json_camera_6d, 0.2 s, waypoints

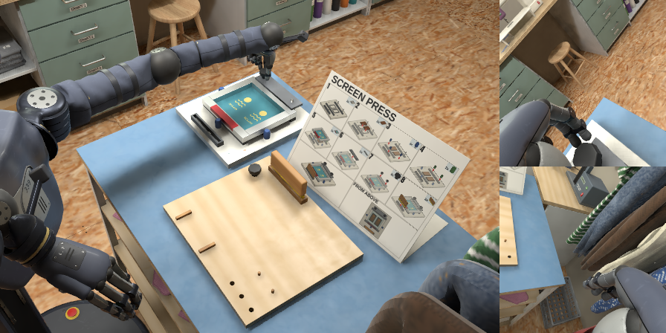R -238 198 824, 0 69 72, 99 11 -10, 96, tips 15 -12 123, 21 106 124, 4 106 125, -13 107 122, -28 104 102. L 49 -301 1646, 0 69 73, 21 71 -67, 40, tips 15 -20 124, 24 -74 125, 6 -75 125, -10 -40 66, -21 -40 59. Base. Camera 1933, 0 -69 -72
{"right": {"position": [-0.238, 0.198, 0.824], "rotation": [0.152, -0.716, 0.682, 0.988, 0.113, -0.102], "gripper": 0.096, "thumb": [0.015, -0.012, 0.123], "index": [0.021, 0.106, 0.124], "middle": [0.004, 0.106, 0.125], "ring": [-0.013, 0.107, 0.122], "little": [-0.028, 0.104, 0.102]}, "left": {"position": [0.049, -0.301, 1.646], "rotation": [0.977, -0.154, 0.150, 0.215, 0.710, -0.671], "gripper": 0.040, "thumb": [0.015, -0.020, 0.124], "index": [0.024, -0.074, 0.125], "middle": [0.006, -0.075, 0.125], "ring": [-0.010, -0.040, 0.066], "little": [-0.021, -0.040, 0.059]}, "base": [0.000, 0.000, 0.000]}

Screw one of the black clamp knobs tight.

{"right": {"position": [-0.238, 0.198, 0.824], "rotation": [0.152, -0.716, 0.682, 0.988, 0.112, -0.103], "gripper": 0.096, "thumb": [0.015, -0.012, 0.123], "index": [0.021, 0.106, 0.124], "middle": [0.004, 0.106, 0.125], "ring": [-0.013, 0.107, 0.122], "little": [-0.028, 0.104, 0.102]}, "left": {"position": [0.049, -0.301, 1.646], "rotation": [0.977, -0.154, 0.150, 0.215, 0.709, -0.672], "gripper": 0.039, "thumb": [0.016, -0.020, 0.124], "index": [0.024, -0.073, 0.125], "middle": [0.006, -0.074, 0.125], "ring": [-0.010, -0.040, 0.065], "little": [-0.021, -0.039, 0.059]}, "base": [0.000, 0.000, 0.000]}
